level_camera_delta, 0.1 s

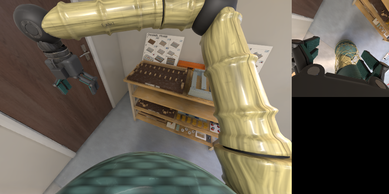R -278 285 315, 0 100 0, 100 0 0, 112. Base. Head 0 46. Camera 553, 0 72 70, 100 0 0

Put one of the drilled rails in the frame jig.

R502500500500500500500 B502500505
